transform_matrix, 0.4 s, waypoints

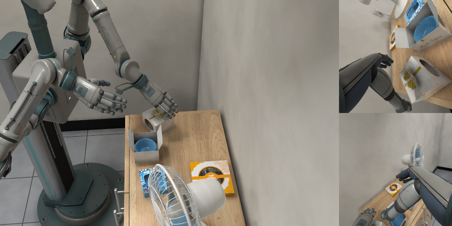R 399 -193 368, 55 60 -58, 74 -67 2, 93, tips 15 -10 122, 21 103 119, 4 105 123, -13 105 119, -28 101 98. L 496 22 112, 31 38 -87, -77 63 0, 93, tips 15 18 118, 21 -111 114, 4 -113 119, -13 -114 115, -28 -109 93. Camera 785 -1016 1198, -17 67 -72, 97 23 -1
right matrix: 0.376 0.742 0.554 0.399 0.440 -0.670 0.598 -0.193 0.815 0.019 -0.579 0.368; gripper: 0.093; thumb: 0.015 -0.010 0.122; index: 0.021 0.103 0.119; middle: 0.004 0.105 0.123; ring: -0.013 0.105 0.119; little: -0.028 0.101 0.098
left matrix: -0.552 -0.773 0.314 0.496 -0.672 0.635 0.382 0.022 -0.495 -0.001 -0.869 0.112; gripper: 0.093; thumb: 0.015 0.018 0.118; index: 0.021 -0.111 0.114; middle: 0.004 -0.113 0.119; ring: -0.013 -0.114 0.115; little: -0.028 -0.109 0.093

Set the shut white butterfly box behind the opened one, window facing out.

right matrix: 0.376 0.742 0.555 0.399 0.440 -0.670 0.598 -0.193 0.815 0.020 -0.578 0.368
left matrix: -0.552 -0.772 0.315 0.495 -0.671 0.635 0.382 0.026 -0.495 -0.001 -0.869 0.060; thumb: 0.014 0.023 0.116; index: 0.021 -0.116 0.111; middle: 0.004 -0.118 0.115; ring: -0.013 -0.119 0.111; little: -0.028 -0.113 0.089
